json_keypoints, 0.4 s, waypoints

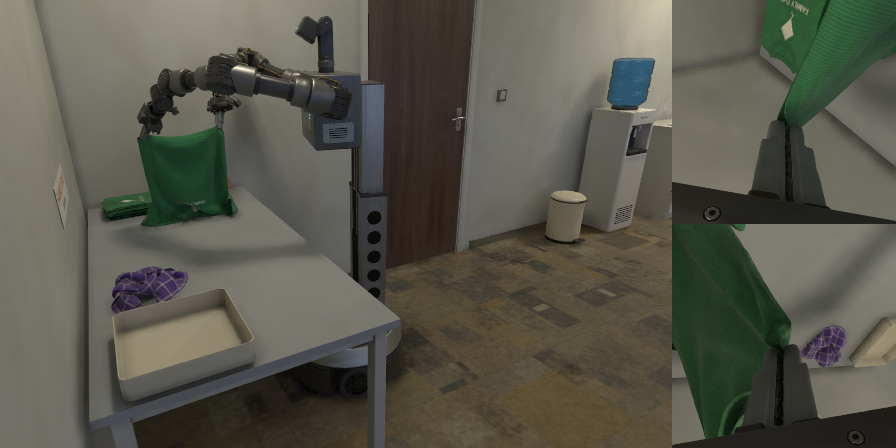R 485 -129 1175, 14 50 -85, -75 62 24, 3. L 764 -33 1172, 50 -51 -70, -22 70 -68, 2. Base. Camera 393 1814 1454, -19 -92 -36, -98 21 -2
{"right": {"points": [467.8, -189.2, 1277.6, 493.0, -135.7, 1172.6, 476.1, -121.7, 1178.1]}, "left": {"points": [704.2, 28.2, 1256.2, 761.8, -25.6, 1165.0, 766.6, -41.0, 1179.7]}, "base": [0.0, 0.0, 0.000]}

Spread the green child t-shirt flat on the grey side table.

{"right": {"points": [454.9, -141.0, 1242.2, 477.9, -87.7, 1136.7, 463.1, -75.3, 1141.6]}, "left": {"points": [691.6, 72.0, 1222.5, 747.7, 21.1, 1128.7, 752.5, 5.0, 1143.0]}}
